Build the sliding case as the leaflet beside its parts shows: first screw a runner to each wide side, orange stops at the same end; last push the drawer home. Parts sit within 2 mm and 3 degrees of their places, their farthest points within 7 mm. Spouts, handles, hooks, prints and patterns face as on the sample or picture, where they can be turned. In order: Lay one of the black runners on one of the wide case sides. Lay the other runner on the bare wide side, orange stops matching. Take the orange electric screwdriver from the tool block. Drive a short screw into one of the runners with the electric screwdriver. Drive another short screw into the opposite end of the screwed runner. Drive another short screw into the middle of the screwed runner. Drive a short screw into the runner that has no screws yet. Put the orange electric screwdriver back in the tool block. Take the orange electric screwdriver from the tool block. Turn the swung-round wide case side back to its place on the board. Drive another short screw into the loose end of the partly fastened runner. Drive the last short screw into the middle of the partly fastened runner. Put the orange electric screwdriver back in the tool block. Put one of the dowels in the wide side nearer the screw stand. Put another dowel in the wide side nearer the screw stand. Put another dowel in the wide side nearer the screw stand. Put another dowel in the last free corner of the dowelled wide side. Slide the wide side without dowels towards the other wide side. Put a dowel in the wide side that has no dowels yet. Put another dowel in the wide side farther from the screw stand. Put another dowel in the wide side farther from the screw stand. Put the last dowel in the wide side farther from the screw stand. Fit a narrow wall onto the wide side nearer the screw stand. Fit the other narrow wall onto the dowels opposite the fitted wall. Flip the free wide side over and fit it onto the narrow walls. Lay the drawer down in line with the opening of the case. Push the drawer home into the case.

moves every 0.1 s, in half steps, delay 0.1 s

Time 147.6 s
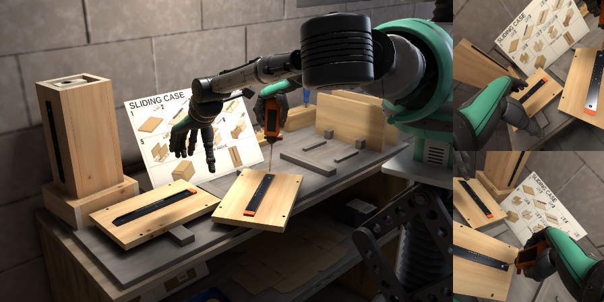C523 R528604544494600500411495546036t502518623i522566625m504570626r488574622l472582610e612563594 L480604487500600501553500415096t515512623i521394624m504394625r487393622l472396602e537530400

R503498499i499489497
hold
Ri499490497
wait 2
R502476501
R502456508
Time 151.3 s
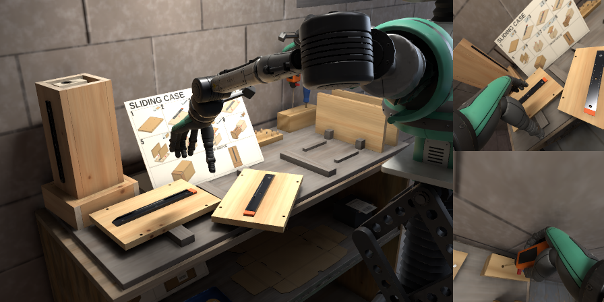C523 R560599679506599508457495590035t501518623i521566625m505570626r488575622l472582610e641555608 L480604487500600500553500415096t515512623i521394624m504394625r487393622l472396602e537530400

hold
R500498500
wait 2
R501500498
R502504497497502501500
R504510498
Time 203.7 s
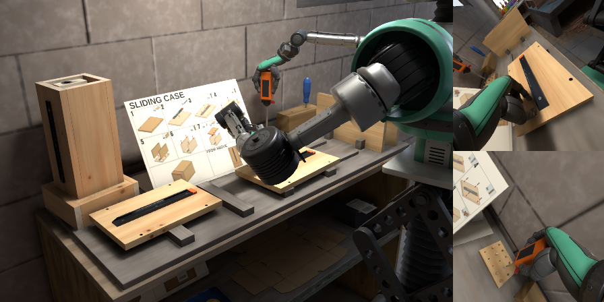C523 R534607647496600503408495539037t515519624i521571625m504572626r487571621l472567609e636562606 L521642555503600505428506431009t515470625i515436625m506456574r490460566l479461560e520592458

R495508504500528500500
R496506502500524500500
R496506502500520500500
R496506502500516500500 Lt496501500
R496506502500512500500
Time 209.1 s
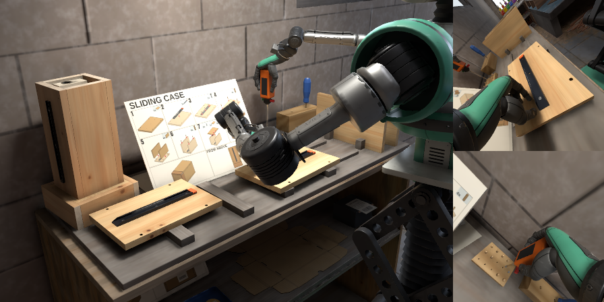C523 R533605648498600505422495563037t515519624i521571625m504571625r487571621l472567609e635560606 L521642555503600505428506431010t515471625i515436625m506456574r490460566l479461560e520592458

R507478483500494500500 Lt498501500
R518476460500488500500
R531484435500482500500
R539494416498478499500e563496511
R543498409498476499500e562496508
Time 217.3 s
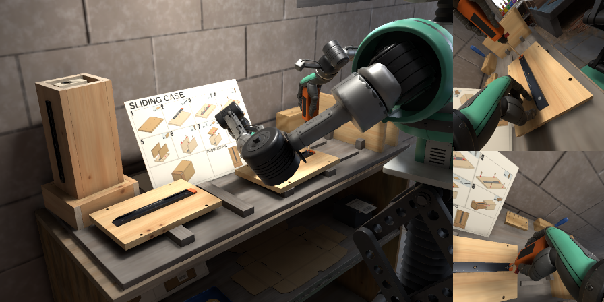C523 R561607585497600505468494594036t516520624i520571625m503570625r488570621l472567609e642568606 L521642555503600505428506431010t514471624i515436625m506456574r490460566l479461560e520592458

Lt501502501
hold
hold
R501530505500500500500
hold
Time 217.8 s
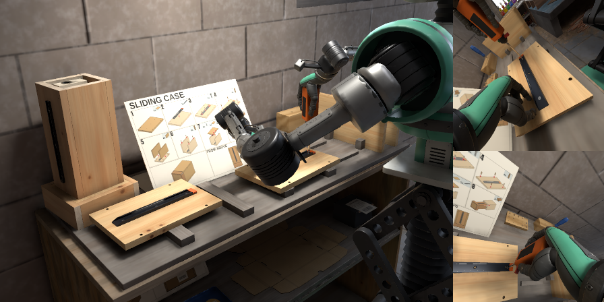C523 R561607585497600505468494595035t517520624i520571625m503570625r488570621l472567609e642568606 L521642555503600505428506431010t514471624i515436625m506456574r490460566l479461560e520592458

R501528505 Lt501502502
hold
R500528504498500499500
hold
Lt502502500
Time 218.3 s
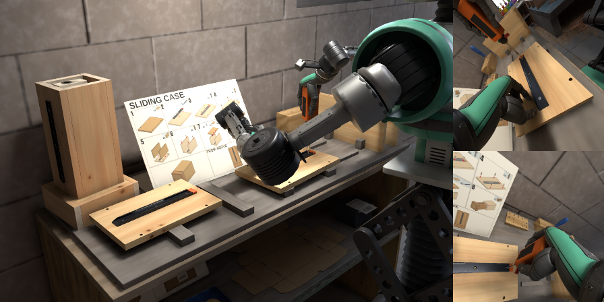C523 R561607585496600505468495594035t517520624i520571625m503570624r488569621l472566609e642569606 L521641555503600505428506431009t515471625i515436625m506456574r490460566l479461560e520592458

R502530504
hold
hold
R500528504
hold
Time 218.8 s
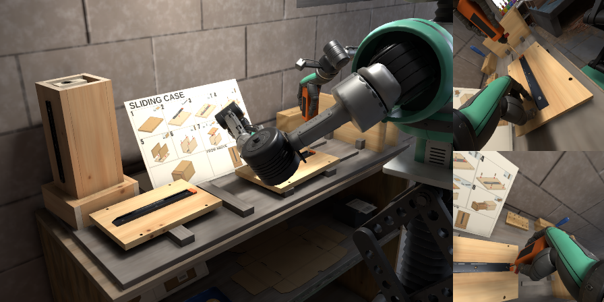C523 R561607585496600504468495594035t517520624i520571625m503570624r488569621l472566609e642569606 L521642555503600505428506431009t515470624i515436625m506456574r490460566l479461560e520592458

hold
R502530504500500500500
hold
Lt502503501
hold
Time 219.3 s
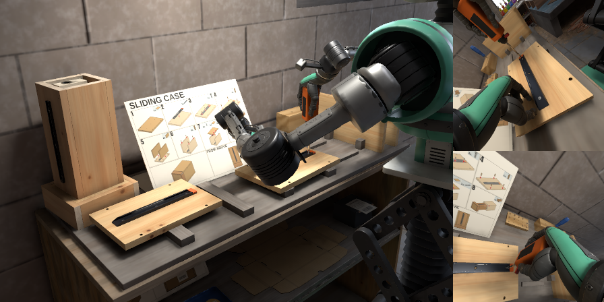C523 R561607586495600504468494594035t517520624i520571625m503570624r488569621l472566609e643569606 L521642555503600505428506431009t515471624i515436625m506456574r490460566l479461560e520592458

hold
hold
hold
hold
hold
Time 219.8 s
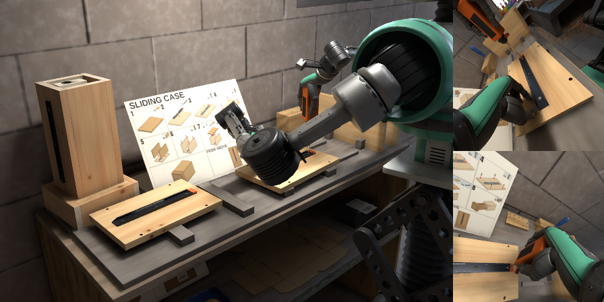C523 R561607585495600504468494594035t517520624i520570625m503570624r488569621l472566609e643569606 L521642555503600505428506431010t515471624i515436625m506456574r490460566l479461560e520592458

hold
hold
hold
hold
hold
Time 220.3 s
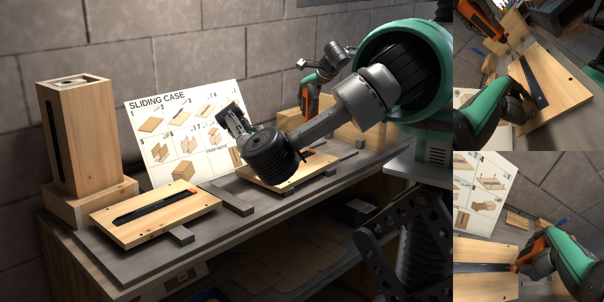C523 R561607586495600504468494594035t517520624i520570625m503570624r488569621l472566609e643569606 L521642555503600505428506431010t515471624i515436625m506456574r490460566l479461560e520592458

hold
hold
hold
hold
R501516503
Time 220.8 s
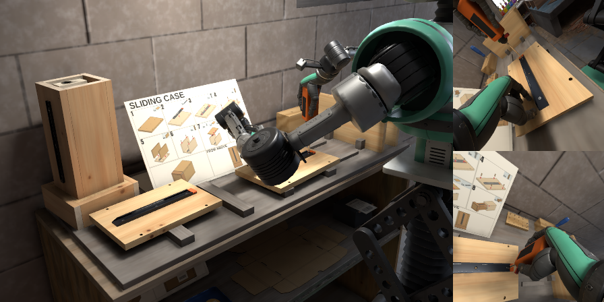C523 R561607585495600504468494594035t517520624i520571625m503570624r488569621l472566609e643569606 L521642555503600505428506431010t515471624i515436625m506456574r490460566l479461560e520592458

R501504503t502536488i501480495m501490498
R498500503t501532490i501482495m501491498
R498496503t500529492i500483496m501492498
R499492502t500528493i500484496
R500490500t500526493i500485496m500493498 Lt500502501
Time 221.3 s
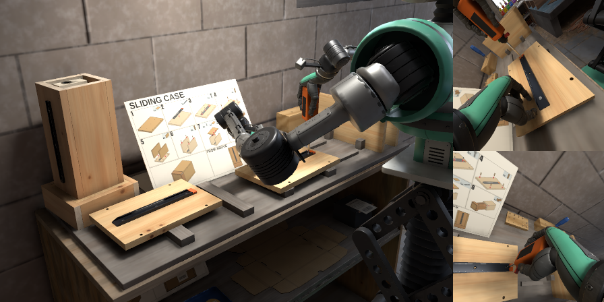C523 R561607586496600504468495594036t517520624i521571626m504570625r488570621l472566609e643569606 L521642555503600505428506431010t517471625i515436625m506456574r490460566l479461560e520592458

R498492499t500525494i500486497r500498500
R497496501 Lt500502501
Rt500524494i499487497
Rr500497499 Lt499502500
Rt500523495
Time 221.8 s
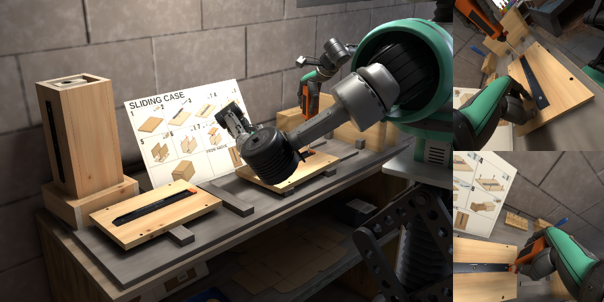C523 R561605586496600504468495594037t517519624i521571626m504570625r488570622l472566609e643568606 L521642555503600505428506431010t516471625i515436625m506456574r490460566l479461560e520592458

R500500500500492500500
R500498500500482500500m500494498
R500498500498474499500 Lt499501501
R500498500498468499500
R500498500500464500500
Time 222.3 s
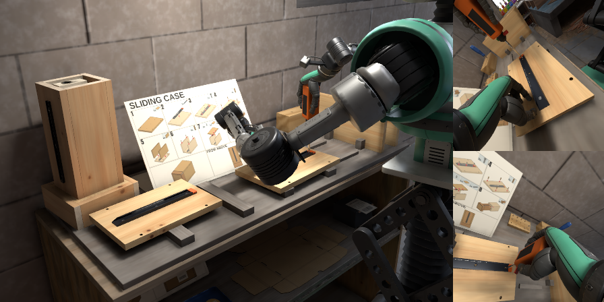C523 R562605586496600504457495590037t517519625i520571626m504570625r488569622l472566609e646567607 L521642555503600505428506431010t516471624i515436625m506456574r490460566l479461560e520592458

R500496500500462500500 Lt498501501
R500496500500460500500e545484505
R501498498497460501500
R500498500497462501500
R500498500499462502500
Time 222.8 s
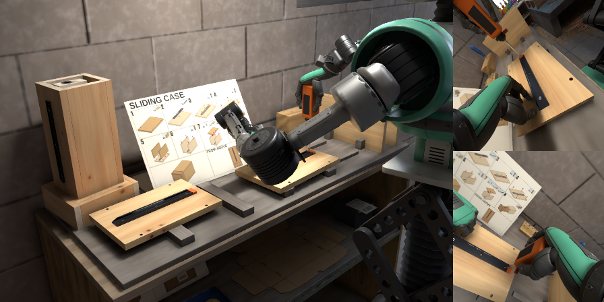C523 R562604585495600502429495570037t517519625i520571626m503570625r488569622l472566609e657564608 L521642555503600505428506431009t516471625i515436625m506456574r490460566l479461560e520592458

R500496500500462500500
R500496500500462500500 Lt499501500
R500498500498462499500
R500498500497462501500
R500496500499464502500
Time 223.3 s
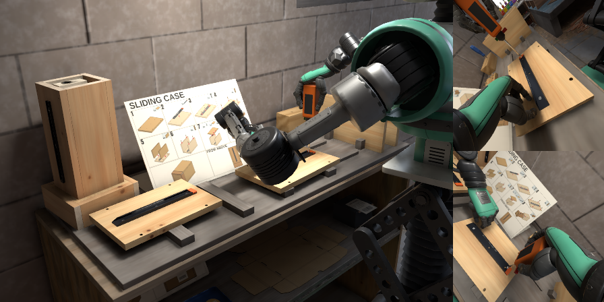C523 R562604584495600499409496542037t517519625i520571626m503570625r488569622l472566609e666562608 L521642555503600505428506431010t516471625i515436625m506456574r490460566l479461560e520592458

R499496502500468500500
R499498502500472500500 Lt498501500
R497500501500476500500e509490501
R498500499498482499500
R499498502498488499500
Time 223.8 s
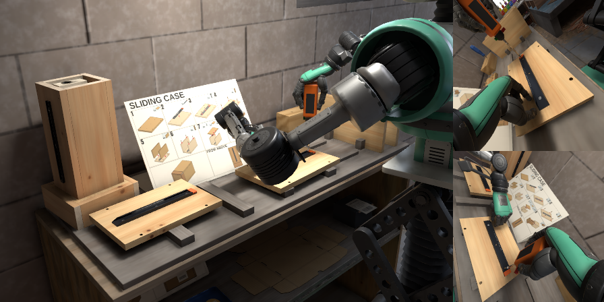C523 R563603584495600498401495515037t517519625i520571626m503570625r488569622l472566609e670561607 L521642555503600505428506431010t515471624i515436625m506456574r490460566l479461560e520592458

R499498502
hold
R497500501500500500500t501523494i500488497
hold
hold
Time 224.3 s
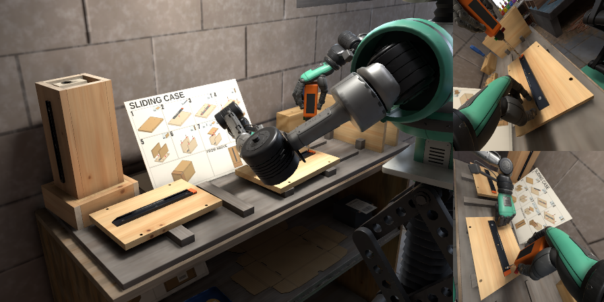C523 R563603584495600497401496510037t517519625i520571626m503570625r488569622l472566609e670560607 L521642555503600505428506431010t515471624i515436625m506456574r490460566l479461560e520592458

R499506502500506500500
R499510502500514500500
R497512501500516500500
R497510501500514500500
R496506502500510500500
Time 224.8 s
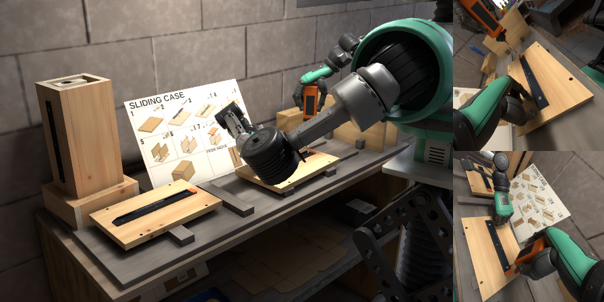C523 R563605584495600497402495517036t518519624i520571626m503570625r488569622l472566609e670561607 L521642555503600505428506431010t515471624i515436625m506456574r490460566l479461560e520592458

R498504503500506500500
hold
R499502502500502500500
Lt498500501
hold
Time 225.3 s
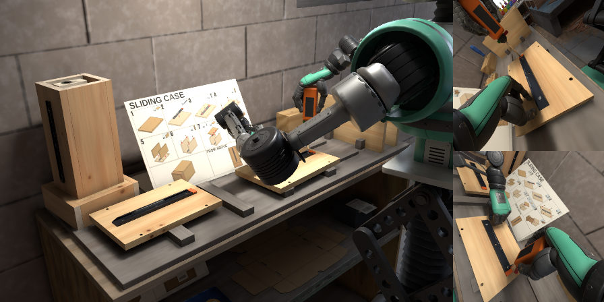C523 R563606584494600498403495522036t518519624i520571626m503570625r488569622l472566609e670562607 L521642555503600505428506431010t515471624i515436625m506456574r490460566l479461560e520592458

hold
R497500501
hold
hold
hold
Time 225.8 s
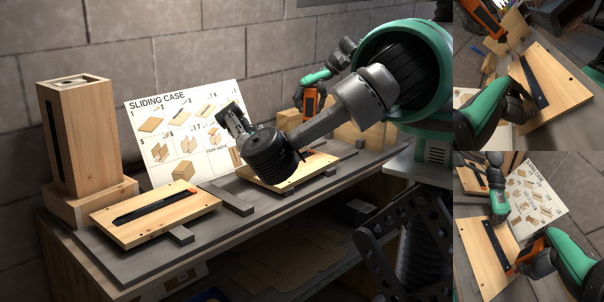C523 R562606584494600498403495522036t518519624i520571626m503570625r488569622l472566609e670562607 L521642555503600505428506431009t515470625i515436625m506456574r490460566l479461560e520592458

R499500502500506500500
R498502503500514500500
R496502502499524497500
R496502502499530497500 Lt499501500
R495502504500534500500
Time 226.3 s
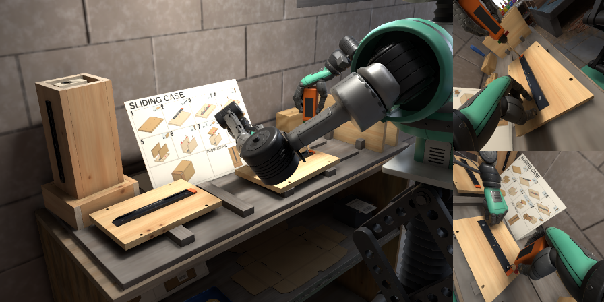C523 R562607584495600498405496531036t518519624i520571626m503570625r488569622l472566609e668562608 L521642555503600505428506431009t515471625i515436625m506456574r490460566l479461560e520592458

R495502504500536500500
R498502503500538500500
R496502502501534498500
R498502503501528498500
R498502503500522500500e483500502
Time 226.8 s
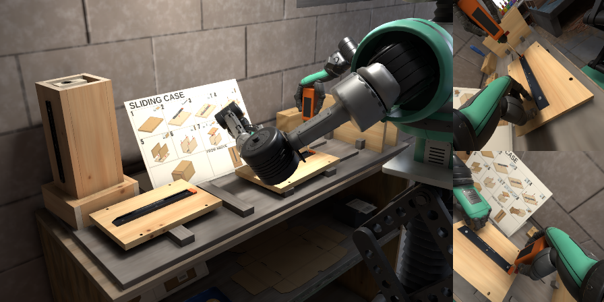C523 R562607585494600500420495560036t517519624i520571626m503570625r488569622l472566609e662565608 L521642555503600505428506431010t515471624i515436625m506456574r490460566l479461560e520592458

R500502504500512500500
hold
R500502504
hold
hold
hold
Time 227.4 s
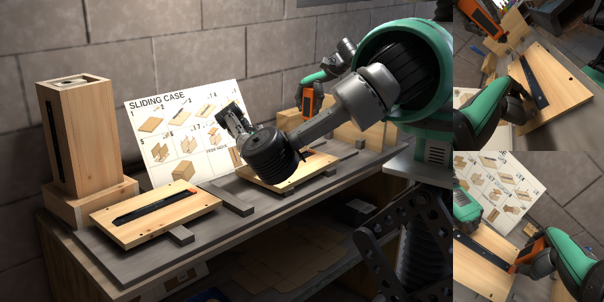C523 R562607585494600500426495567036t518519624i520571626m504570625r488569622l472566609e660565608 L521642555503600505428506431009t515471624i515436625m506456574r490460566l479461560e520592458

R499506502t502533490i500482495m501490497r500496499
R499512502t503541485i500477493m501488496r500495499
R499518502t503542484
R498524503i500476493m500487496l500499500 Lt499502501
R500528504r501495499
R500530504
hold
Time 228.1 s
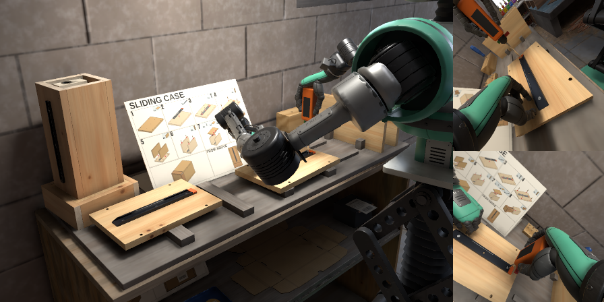C523 R562607585493600501426494567035t518520624i521571625m504570625r488569621l472566609e660565608 L521642555503600505428506431009t514470624i515436625m506456574r490460566l479461560e520592458

hold
hold
hold
hold
Lt501502501
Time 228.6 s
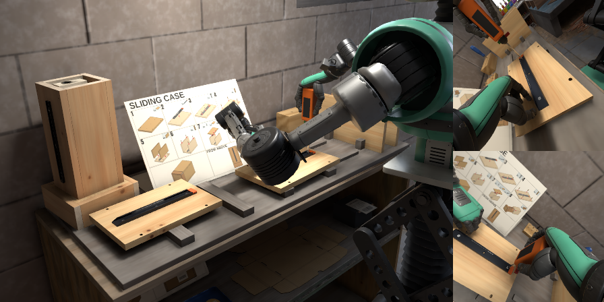C523 R562607585493600501426494567035t518520624i521570626m504570625r488569621l472566609e660566608 L521642555503600505428506431009t514471624i515436625m506456574r490460566l479461560e520592458

R500528504
R500528504499502497500
hold
hold
R501528503
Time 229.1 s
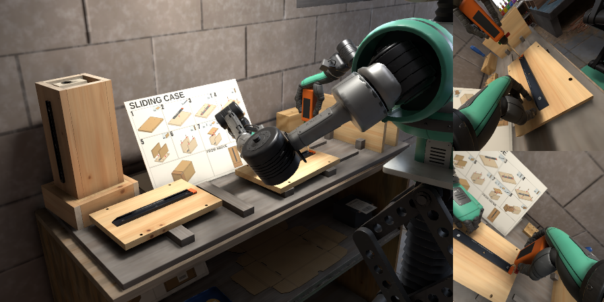C523 R562608585494600501426495567035t518520624i521570626m504570625r488569622l472566609e659566608 L521642555503600505428506431009t515470625i515436625m506456574r490460566l479461560e520592458

hold
hold
R500528504500500496500
R500528504 Lt501502500
hold
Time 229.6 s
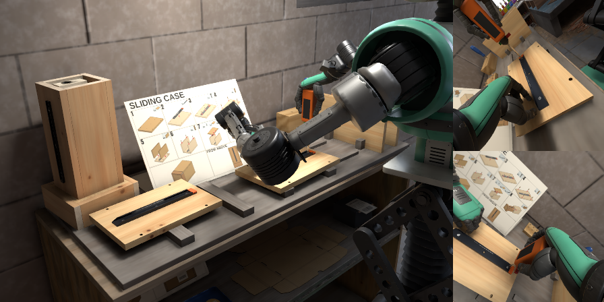C523 R562608585494600501426495567035t518520624i521570626m504570625r488569622l472566609e659566608 L521642555503600505428506431009t515470625i515436625m506456574r490460566l479461560e520592458

R500528504 Lt501503500
hold
R502528504
R502528504
hold
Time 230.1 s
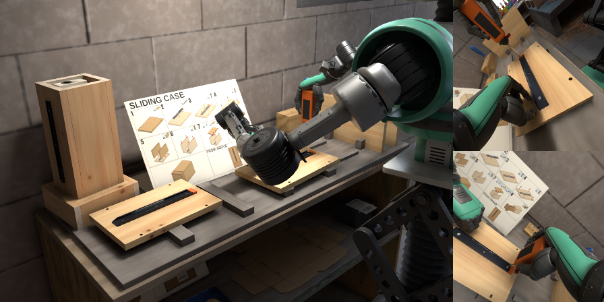C523 R562609585494600501425495566035t518520624i521570626m504570625r488569622l472566609e659566608 L521642555503600505428506431010t515471624i515436625m506456574r490460566l479461560e520592458

R501528505
R501528505
R502530504 Lt502502501
hold
Lt502502502
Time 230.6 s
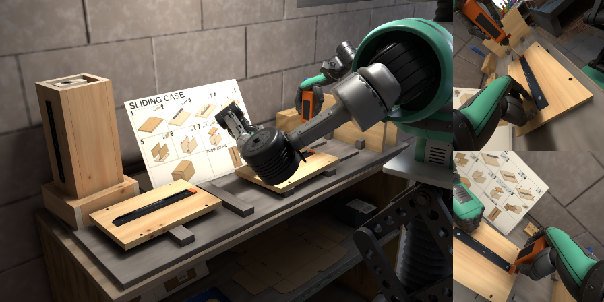C523 R562609585494600501425495566036t517520624i521570626m504570625r488569622l472566609e659566608 L521642555503600505428506431010t515471624i515436625m506456574r490460566l479461560e520592458

hold
hold
R500526504500504496500
Rt504542484m501488497
Rm500487496r499493498
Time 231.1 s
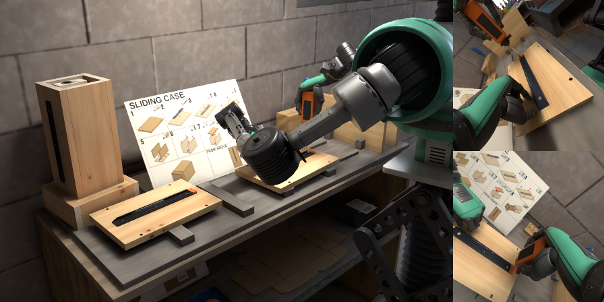C523 R562610585494600502425495566036t513519624i521569625m504571625r488572622l472566609e659566608 L521641555503600505428506431009t515470625i515436625m506456574r490460566l479461560e520592458

hold
Lt501503500
Rt508542484m500487496r500493498
R503522506t507539487i499480494r500494498
R503512506t507535490i499483495m500489497r500495499
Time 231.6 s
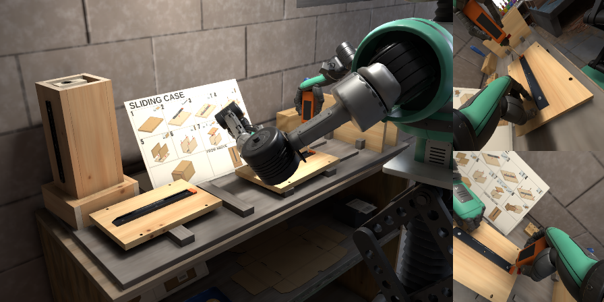C523 R561610585494600502425495566036t511519624i522569625m504571625r488573622l472566609e659566608 L521642555503600505428506431009t515470624i515436625m506456574r490460566l479461560e520592458

R503500506t507531491i499485495m500490497r500496499
R501488505t506529493i499486496m500491498
R501476503501502498500t504527493i499486496
R498466499t502525494
R497468498t501525494i499486496m500492497r500498500
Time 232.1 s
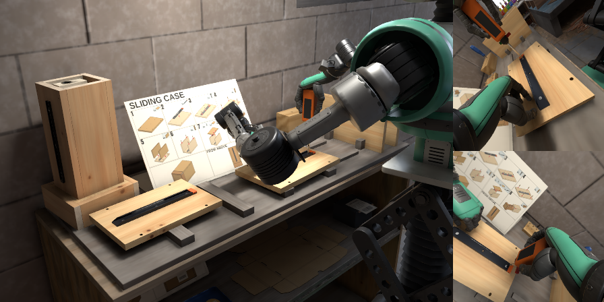C523 R562607585496600501426496567037t514519624i521570625m504571626r488572622l472566609e659566608 L521642556503600505428506431010t516471624i515436625m506456574r490460566l479461560e520592458

R497482501t500524494 Lt499502501
Ri500487497
Ri500487497m500492498r500497499 Lt499502501
Rt500523495
R497498505 Lt499501501
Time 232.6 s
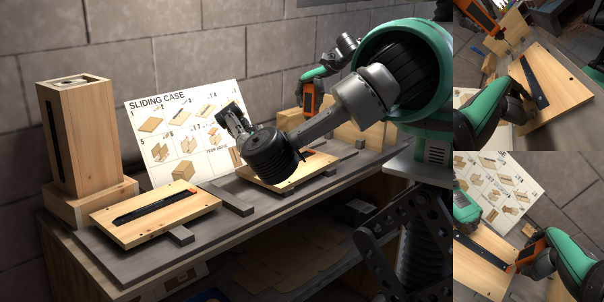C523 R562603585496600502426496567037t513519624i521570626m504571626r488573622l472566609e658564608 L521642555503600505428506431010t516471624i515436625m506456574r490460566l479461560e520592458

R491490520500498500500r500498499
R484486539500494500500t500523495i499488497
R476490565500490500500
R470496584500488500500 Lt499502500
R465498597502486501500e508488502
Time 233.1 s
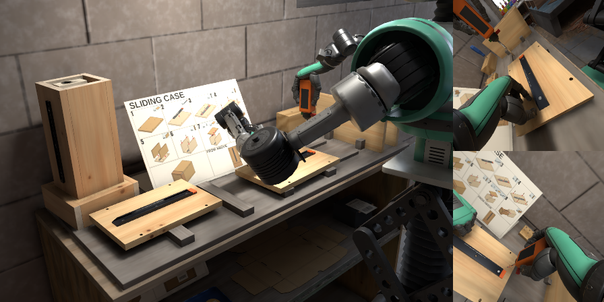C523 R560601593496600501423496564037t512519624i521570625m504571626r487573621l472566609e660563608 L521642555503600505428506431009t516471625i515436625m506456574r490460566l479461560e520592458

R464498602502484501500
R463500604502484501500
R462498603502484501500t499523495i500488497r500498500
R463500601502486501500
R463500601502486501500
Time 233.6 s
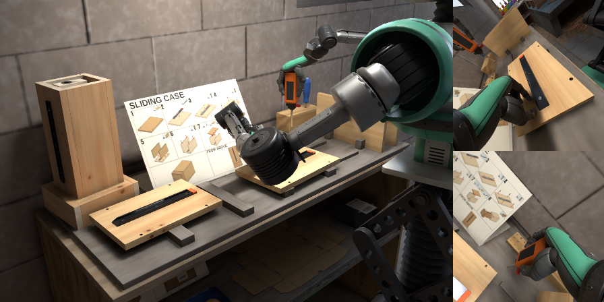C523 R551601618496600502415496553037t511519624i521570625m504571626r487573621l472566609e659562609 L521642555503600505428506431010t516471624i515436625m506456574r490460566l479461560e520592458

R463502601504484500500
R465502597503484502500
R467506589502488501500e449494496 Lt498501501
R472512576502490501500
R478522554503492499500
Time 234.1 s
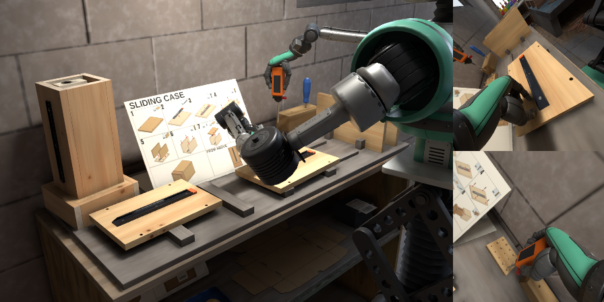C523 R542602644496600502409495542037t511519624i521570625m504571626r487573622l472566609e647562608 L521642555503600505428506431010t516471624i515436625m506456574r490460566l479461560e520592458

R485534533502494501500
R491536516 Lt498501500
R496530507
hold
hold
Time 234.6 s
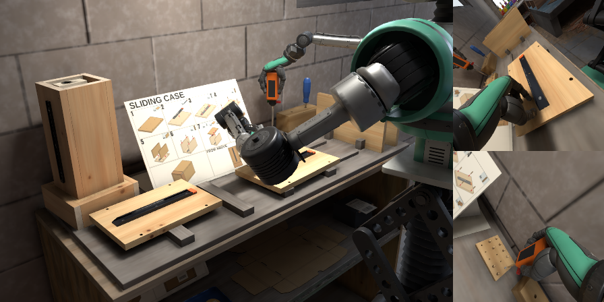C523 R540609652495600502407495537037t511519624i521570625m504571626r487573622l472566609e640564607 L521642555503600505428506431010t516471624i515436625m506456574r490460566l479461560e520592458

R498500499t499523494
hold
hold
R497506501
R498510499498500499500
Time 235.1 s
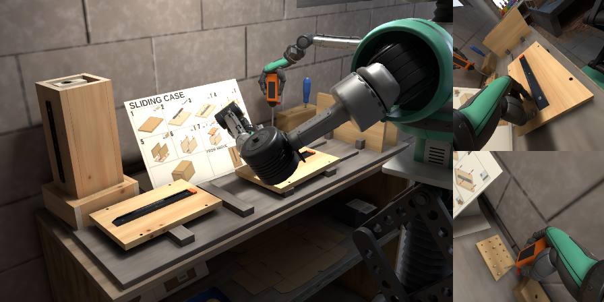C523 R540610651495600503407494537037t510519624i521570625m504571626r487573622l472566609e641564607 L521642555503600505428506431010t515471624i515436625m506456574r490460566l479461560e520592458

R498508499
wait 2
R497500501
hold
R497500501 Lt498500501
hold
R497500501
hold
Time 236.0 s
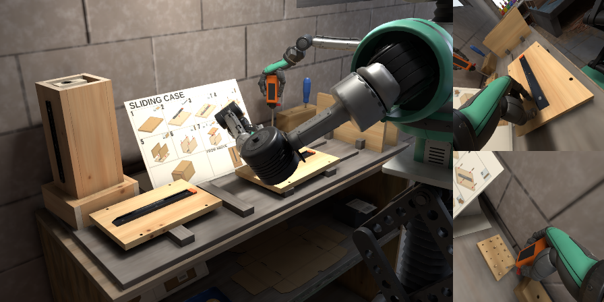C523 R539611651495600502407495538037t510519624i521570625m504571626r487573622l472566609e640565607 L521642555503600505428506431009t515470625i515436625m506456574r490460566l479461560e520592458

hold
Lt498501500
Rt498523495
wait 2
R497502501
hold
R499502502
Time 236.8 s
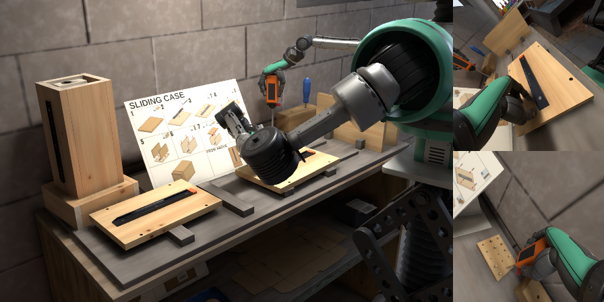C523 R539611651495600502407495538037t509519624i521569625m504571626r487574622l472566609e640565607 L521642555503600505428506431010t515471625i515436625m506456574r490460566l479461560e520592458

R499502502
hold
hold
hold
hold
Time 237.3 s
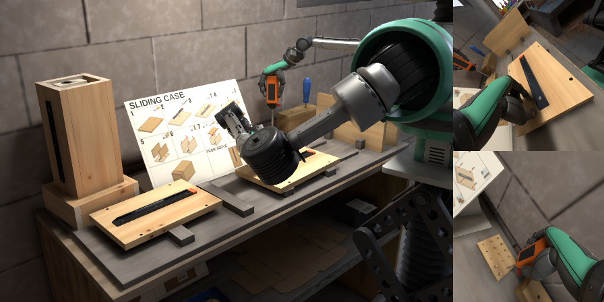C523 R539612651495600502407495538037t509519624i521569625m504571626r487574622l472566609e640565607 L521642555503600505428506431010t515471625i515436625m506456574r490460566l479461560e520592458

R497498501 Lt498501500
R498496499
Rt500523495m501491497
hold
hold
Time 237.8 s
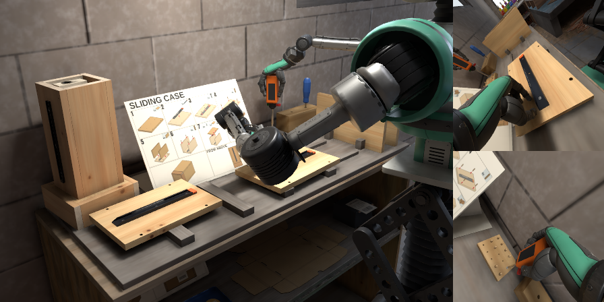C523 R539611651495600502407495538037t509519624i521569625m504571626r487574622l472566609e640565607 L521642555503600505428506431010t515471624i515436625m506456574r490460566l479461560e520592458

hold
hold
R497500501
R497502501
hold
Lt498501501
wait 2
R499502502
Rt501523495i500489498
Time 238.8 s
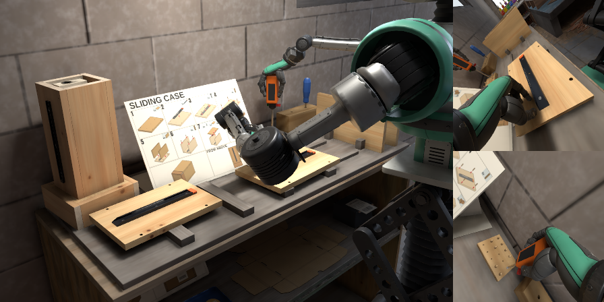C523 R539612651495600502407495538037t509519624i521569625m505571626r487574622l472566609e640565607 L521642555503600505428506431010t515471625i515436625m506456574r490460566l479461560e520592458

hold
R497500501
hold
hold
hold
